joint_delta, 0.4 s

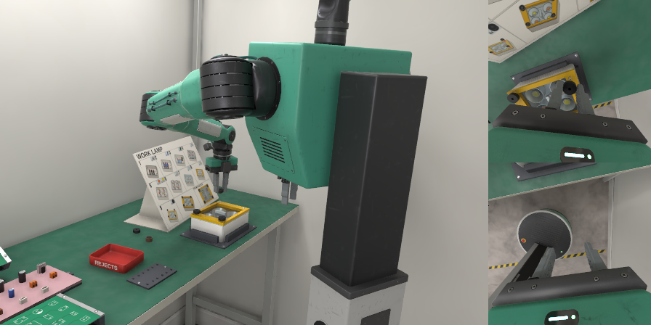R joints 66 45 -99 135 -120 85 63, 345 -151 180, 0 0 -100, 50 -87 0, 56. L joints 76 4 -102 65 82 -72 64, 638 -54 134, 1 -1 -100, 0 -100 1, 25. Torso joints 799. Base. Camera -737 696 635, 83 -51 -24, -51 -86 6

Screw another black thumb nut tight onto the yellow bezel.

L482488499471496507485475 B500500500
